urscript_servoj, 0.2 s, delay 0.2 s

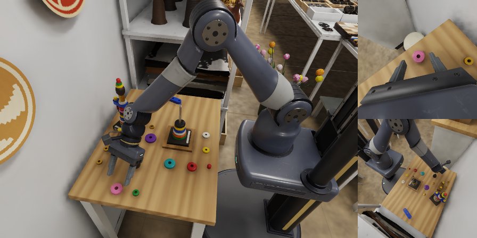R joints -14 53 85 59 35 76, 565 242 55, 19 56 -81, 94 -33 -1, 63. Torso joints 471. Base. Camera 310 577 677, 12 -72 -68, -98 -19 2
servoj([-0.2470, 0.9332, 1.4816, 1.0360, 0.6143, 1.3188])
rq_move(109)
set_torso([0.471])
set_base([0.000, 0.000, 0.0000])

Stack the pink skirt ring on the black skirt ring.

servoj([-0.2555, 0.9406, 1.4752, 1.0369, 0.6006, 1.3259])
